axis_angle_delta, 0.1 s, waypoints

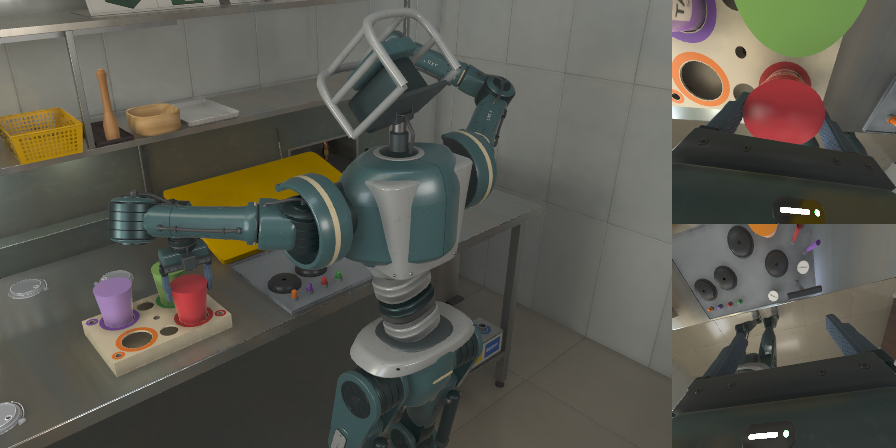R 401 -338 434, 0 0 -100, 0 -100 0, 110. L 440 310 117, 0 0 -100, -13 -99 0, 91. Base. Camera -799 817 902, 71 -56 -43, -63 -78 -2

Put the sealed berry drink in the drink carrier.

right position: 0.0 0.0 0.0
left position: 0.0 0.0 -0.2; rotation: 0.30 0.38 -0.88 1.0; gripper: 10.4
base: 0.0 0.0 0.0
